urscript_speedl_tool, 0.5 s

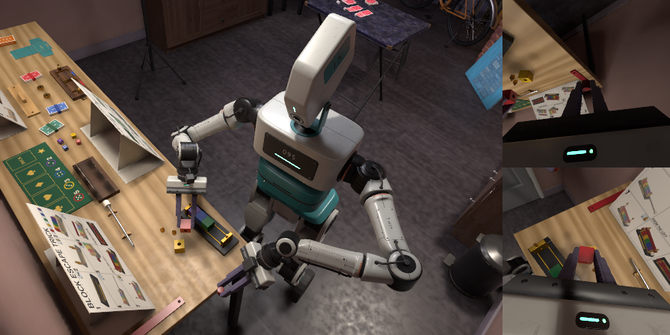R -137 1062 638, -1 85 -53, -100 -5 -5, 35. L 5 1054 409, -66 71 -24, 34 0 -94, 21. Base. Camera 1192, 6 76 65, 100 -8 0

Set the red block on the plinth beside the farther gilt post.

speedl(in_tool([-0.023, -0.182, 0.019, 0.61, 0.22, -1.00]), a=5) # right
rq_move(255) # right
speedl(in_tool([0.000, 0.000, 0.000, 0.00, 0.00, 0.00]), a=5) # left
rq_move(255) # left
set_base([0.000, 0.000, 0.000])
